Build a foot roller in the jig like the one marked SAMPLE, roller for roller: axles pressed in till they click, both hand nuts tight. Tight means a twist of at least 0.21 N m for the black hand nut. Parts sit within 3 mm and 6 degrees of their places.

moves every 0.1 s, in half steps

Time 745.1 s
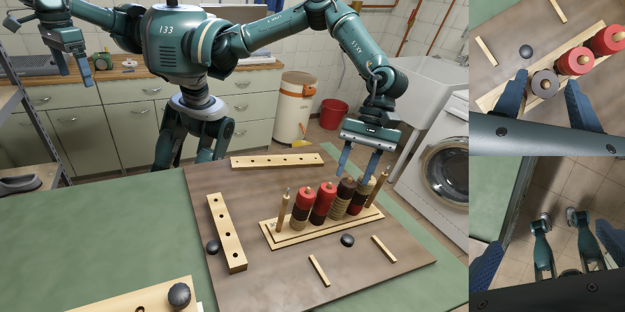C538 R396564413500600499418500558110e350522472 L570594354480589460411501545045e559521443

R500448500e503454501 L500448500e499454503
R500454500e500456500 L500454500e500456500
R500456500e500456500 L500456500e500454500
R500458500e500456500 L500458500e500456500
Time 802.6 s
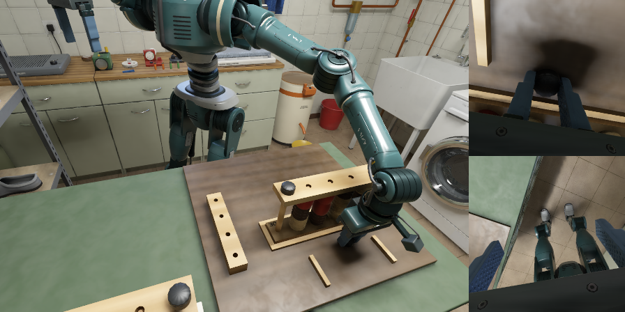C538 R409542410500600499420500560110e365499470 L574632338497599514405501470028e560548398

L500458500500498500500
L503428501500494500500
L505414504500484500500
L516412507500464500500
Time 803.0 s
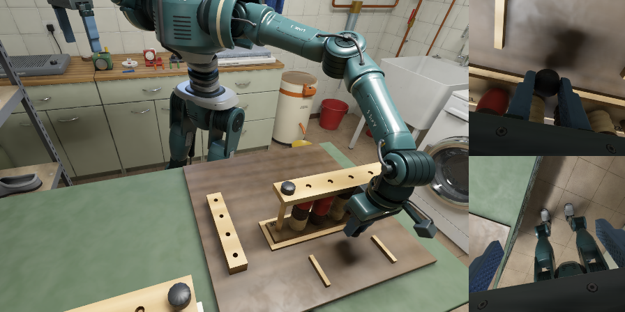C538 R409542410500600500420500560110e365499470 L575619338497599513406502465028e564536400

L526424513501444502500
L533428513501434502500
L535428512501430502500
L535426512500430500500
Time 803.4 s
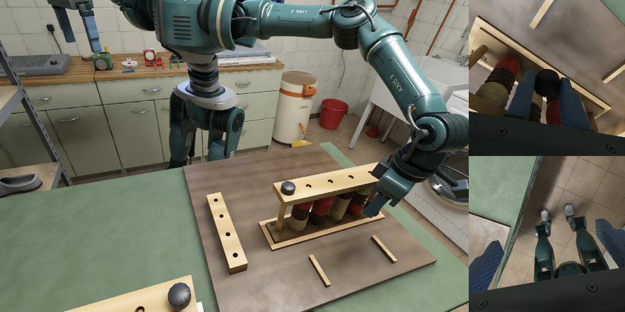C538 R409542410500600500420500560110e365499470 L581603340491599510430501428028e565521402

L535426512500430500500
L535426512500430500500
L536428514500430500500e505456525
L534436519500432500500e506458527
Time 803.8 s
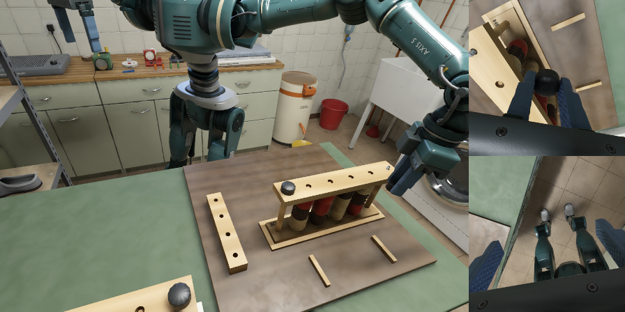C538 R409542410500600500420500560110e365499470 L588588343488599503474500403028e565509406

L530450529501434502500
L522472547500434500500
L519488565500432500500
L514498573500436500500
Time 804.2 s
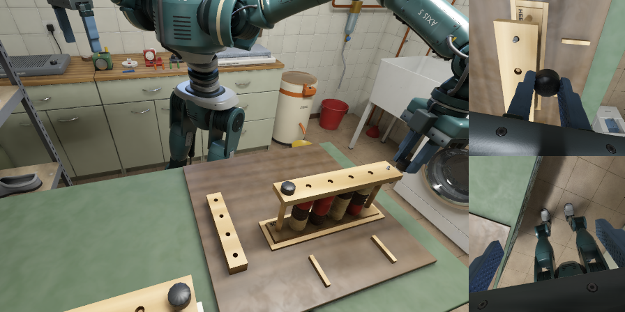C538 R409542409500600500420500560110e365499470 L593581352488599497523499403028e566498415

L512500565501444502500
L509500548503458501500
L506500531503474501500
L505500516500488500500
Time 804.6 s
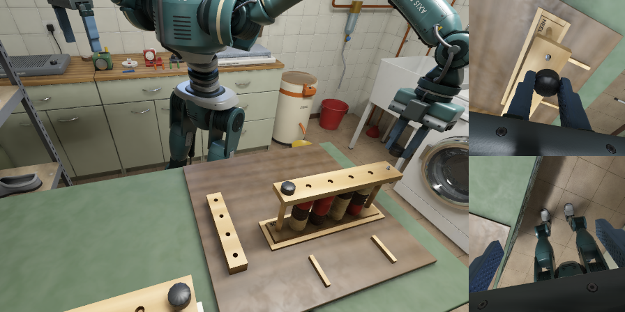C538 R409542410500600500420500560110e365499470 L595581363489599493552500415028e565490422

L503500505500496500500
L500500500
hold
L499504498
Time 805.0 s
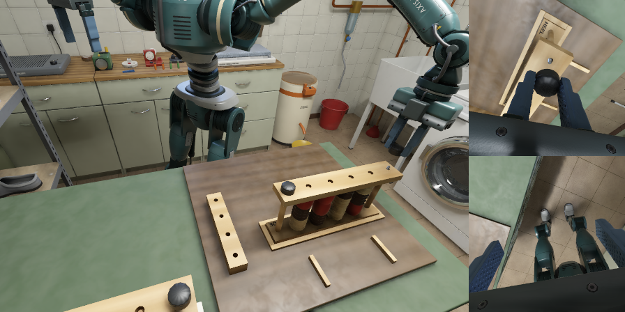C538 R409542410500600500420500560110e365499470 L596581363489599493554500416028e565490422

L502516499
L503530498
L503538498
L502536499
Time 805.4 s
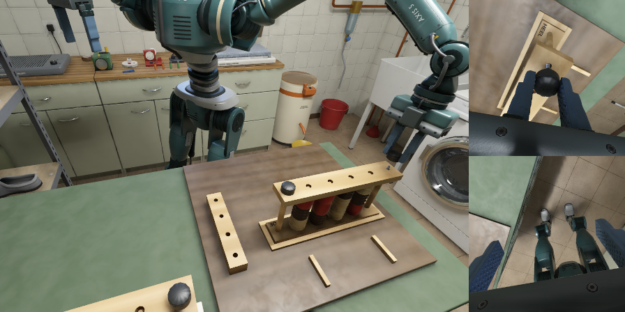C538 R409542410500600500420500560110e365499470 L596586363489599493553500415028e566493421

L500530500
L500522500
L500518500
L500514500
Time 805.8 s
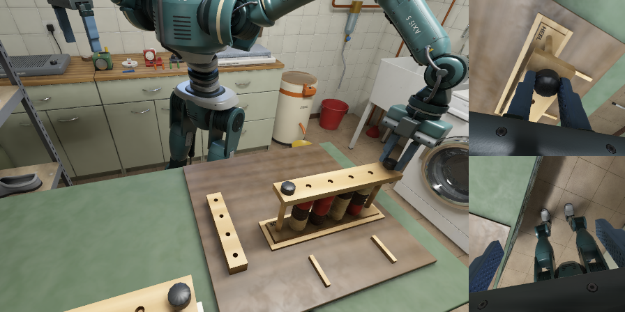C538 R409542410500600499420500560110e365499470 L596591363489599493553500415028e567495419

L500510500500514500500
L500504500500528500500
L500504500500534500500
L500504500500536500500
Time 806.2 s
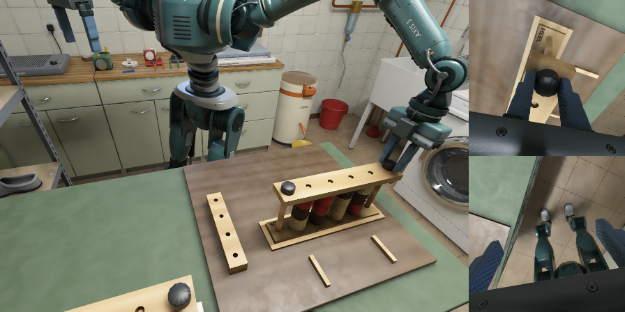C538 R409542410500600499420500560110e365499470 L596592363489599495540500408028e568497419

L500504500498538501500
L500504500500538500500
L500504500500538500500
L500504500499538498500
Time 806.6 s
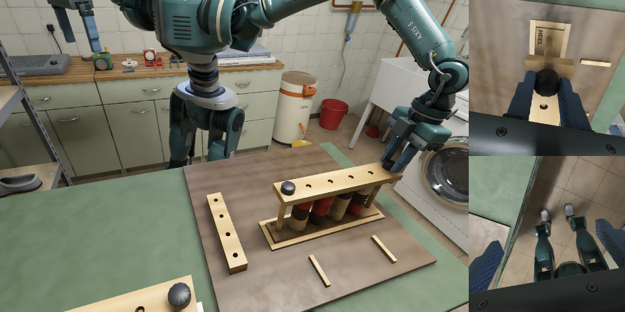C538 R409542410500600499420500560110e365499470 L596592363487599499515501401028e569499419

L500504500500536500500
L500504500500536500500
L500504500498538501500
L500504500498538501500
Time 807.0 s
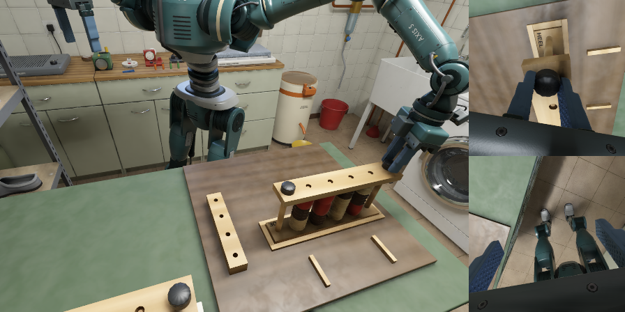C538 R409542410500600499420500560110e365499470 L596592363487599502489501401028e569501419

L500504500500536500500
L500504500500536500500
L500504500498536501500
L500504500498538501500
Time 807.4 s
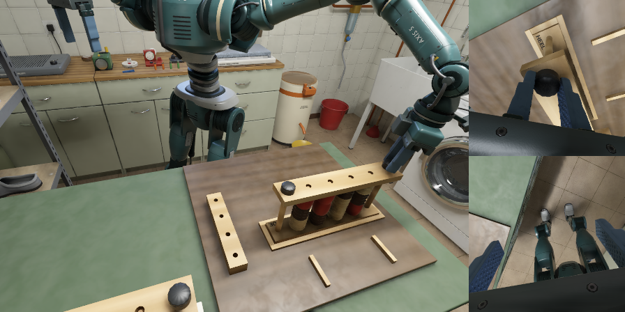C538 R409542410500600499420500560110e365499470 L596592363488599506464501407028e570502418

L500504500500538500500
L500504500500538500500
L500504500498536501500
L500504500498534501500
